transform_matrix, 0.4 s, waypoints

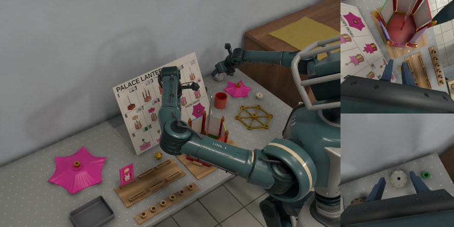R 715 -338 42, 57 -15 -81, -26 -97 -1, 66. L 522 161 178, -10 -10 -99, -71 70 0, 23. Base. Camera -202 918 1175, 52 -52 -68, -69 -72 2
right matrix: 0.783 -0.260 0.565 0.715 -0.215 -0.966 -0.146 -0.338 0.584 -0.007 -0.812 0.042; gripper: 0.066
left matrix: -0.693 -0.713 -0.104 0.522 -0.706 0.701 -0.103 0.161 0.146 0.002 -0.989 0.178; gripper: 0.023
base: 0.000 0.000 0.000

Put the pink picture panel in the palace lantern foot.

right matrix: 0.783 -0.260 0.565 0.715 -0.215 -0.965 -0.146 -0.338 0.584 -0.007 -0.812 0.041
left matrix: -0.365 -0.931 -0.024 0.512 -0.929 0.366 -0.048 0.312 0.053 0.005 -0.999 0.175
